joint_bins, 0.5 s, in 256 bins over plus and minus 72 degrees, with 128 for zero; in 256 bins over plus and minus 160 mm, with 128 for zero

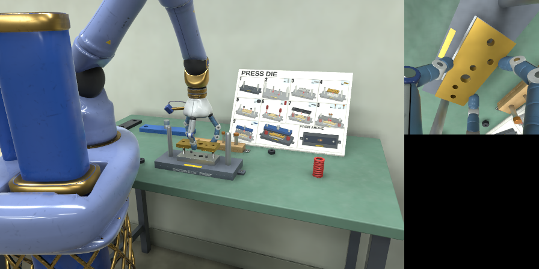R joints 116 37 58 135 -55 38 5, 194 -293 88, 1 0 -100, 94 -35 0, 71, tips 0 -36 147, 38 27 147, -39 27 147. Torso joints 584. Base. Camera -790 -335 469, 94 3 -34, 2 -100 -3

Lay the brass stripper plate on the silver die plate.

124 130 123 128 123 125 132 102 128 128 128 128 128 128 128 128 128 128 128 128 128
